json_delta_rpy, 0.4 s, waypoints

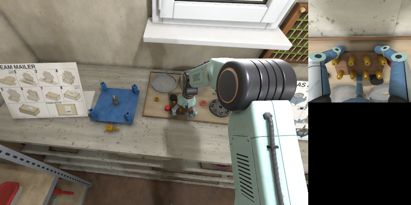R 523 231 843, 0 1 -100, 30 95 1, 95, tips 0 -49 146, 41 26 147, -60 34 145. Base. Camera 42 235 1545, 56 20 -81, 33 -94 0

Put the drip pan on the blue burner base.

{"arm": {"position": {"x": -40.1, "y": -9.1, "z": 1.1}, "rotation": {"roll": -0.1, "pitch": 0.1, "yaw": -0.2}, "grip": 0.66, "thumb": {"thumb_x": 0.0, "thumb_y": -9.5, "thumb_z": 0.2}, "index": {"index_x": 11.3, "index_y": 4.3, "index_z": -0.4}, "middle": {"middle_x": 15.2, "middle_y": -6.8, "middle_z": 0.9}}, "base": {"forward": -0.1, "left": 0.0, "turn_left": 0.0}}
